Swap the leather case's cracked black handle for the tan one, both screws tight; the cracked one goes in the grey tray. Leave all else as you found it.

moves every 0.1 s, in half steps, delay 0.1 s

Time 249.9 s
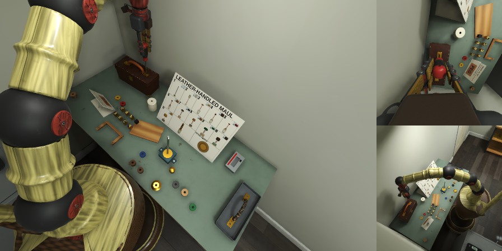C560 R461647443500600500458500409031e444550342

R500466492
R496450487
R484432482
R470422473500498500500
R450424468
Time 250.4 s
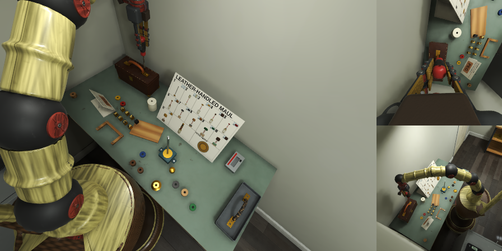C560 R458635440500600500458500409031e442544336

R432436467
R413460468499496501500
R402484471496492504500
R397508474494482509500
R397522480493474513500
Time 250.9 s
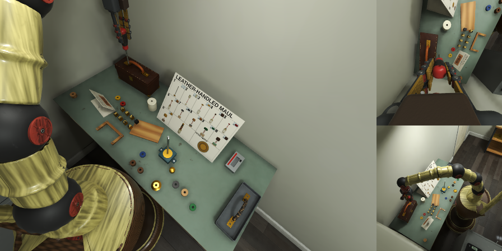C560 R435627433498600499464498407031e433537330

R398536484493462518500
R399546488493452521500
R402556491492446526500
R407562492490442527500
R412568495490438530500
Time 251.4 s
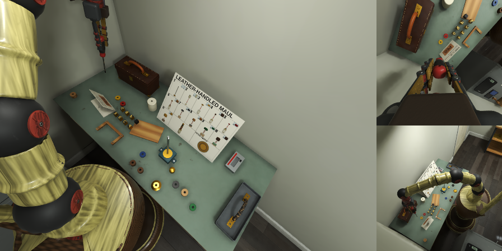C560 R410640430484598487506488401031e426544337

R417572499492436534500
R424580504492438534500
R431586505493440535500
R439592508495444534500
R449594512495450531500
